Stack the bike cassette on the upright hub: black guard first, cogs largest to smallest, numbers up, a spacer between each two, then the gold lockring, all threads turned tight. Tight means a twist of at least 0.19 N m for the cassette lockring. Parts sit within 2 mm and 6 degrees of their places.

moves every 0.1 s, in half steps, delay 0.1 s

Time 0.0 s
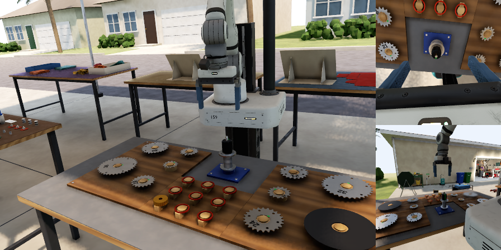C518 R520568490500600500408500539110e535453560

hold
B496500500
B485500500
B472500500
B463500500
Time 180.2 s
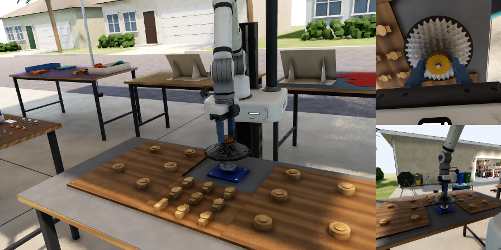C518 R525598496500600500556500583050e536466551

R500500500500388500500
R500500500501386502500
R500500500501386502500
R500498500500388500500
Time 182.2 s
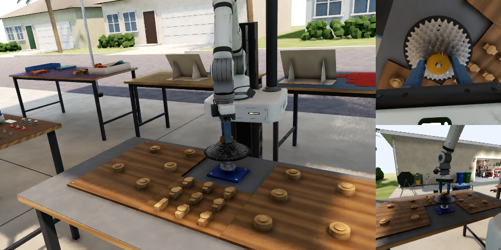C518 R525598496500600500515500401050e536466551

R500498500498388501500
R500498500500388500500
R500500500500394500500
R500500500500430500500
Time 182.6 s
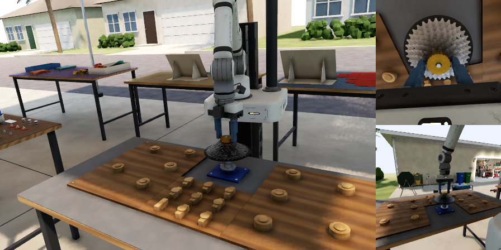C518 R525598496500600500581500441050e536465551

hold
R499500503500496500500
R500500500500500500500
hold
R500500500500500500481
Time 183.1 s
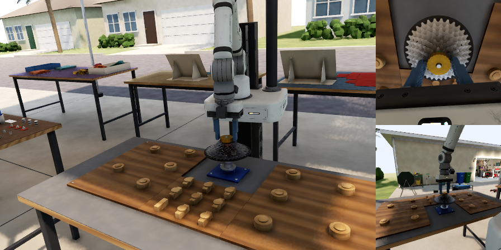C518 R525598496500600500591500459050e536466551

hold
hold
hold
hold
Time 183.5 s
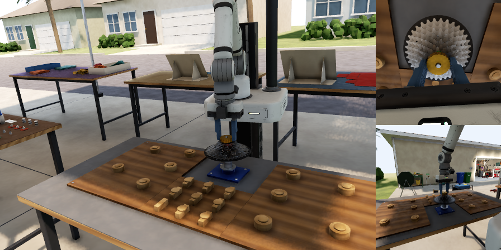C518 R525598496500600500591500459042e536466551

hold
R500500500500524500500
R500500500500568500500
R500500500500602500500
R500498500500614500500
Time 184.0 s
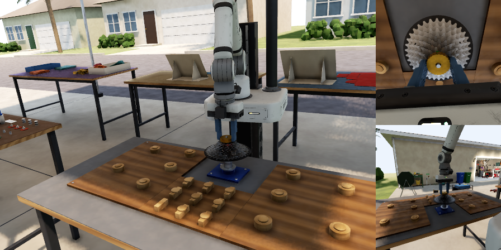C518 R525598496500600500582500442041e536466551

R500498500499616498500
R500498500499618498500
R500498500500618500500
R500498500500616500500
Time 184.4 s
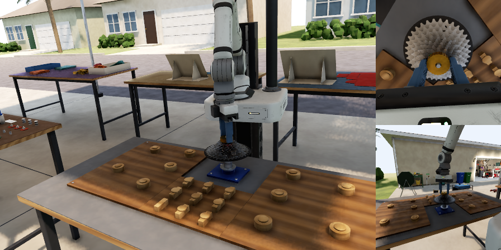C518 R525598496500600500516500401041e536466551

R500498500500616500500
R500498500500616500500
R500498500500618500500
R500498500499618498500
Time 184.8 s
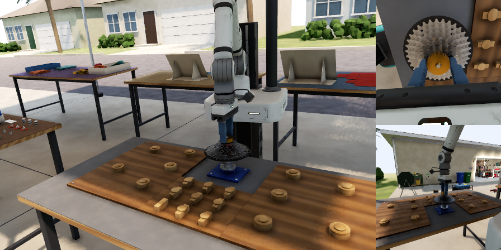C518 R525598496500600500440500420041e536466551

R500498500499616498500
R500498500500616500500
R500498500500616500500
R500498500499618498500
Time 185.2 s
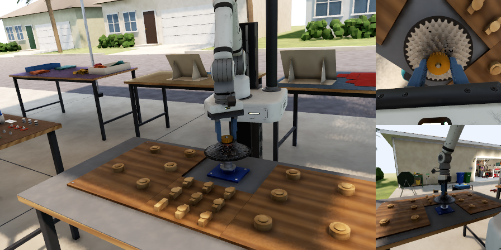C518 R525598496500600500402500478041e536466551

R500498500499618498500
R500498500499618498500
R500498500499616498500
R500498500499616498500
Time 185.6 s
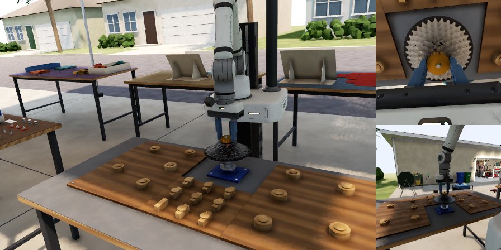C518 R525598496499600500423500564041e536466550

R498498501499616498500
R498498501499618498500
R498498501499618498500
R498498501500618500500
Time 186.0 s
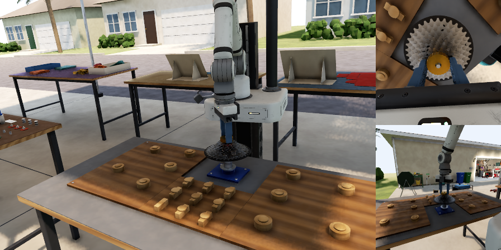C518 R525598496500600500492500600041e536466550

R498498501500616500500
R498498501500616500500
R498498501500616500500
R498498501500616500500
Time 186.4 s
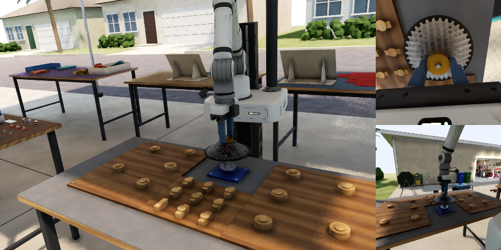C518 R525598496501600500567500575041e536466551

R498498501500604500500
R498498501500584500500
R498498501500554500500
R498498501500526500500
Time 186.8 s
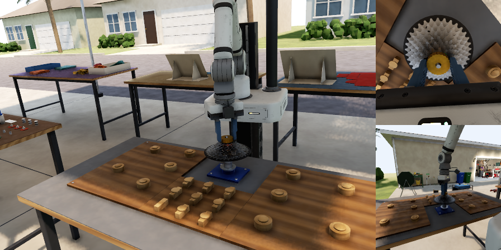C518 R525598496500600500599500513041e536466551

hold
hold
R498498501500500500510
R498498501500500500509
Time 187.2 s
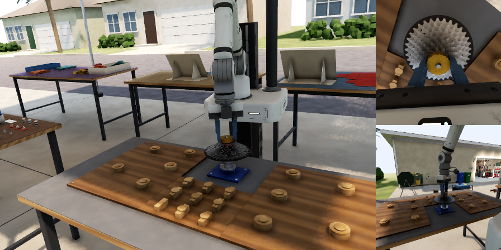C518 R525598496500600500600500501041e536466551

hold
hold
R503500501500492500500
R503500501500456500500
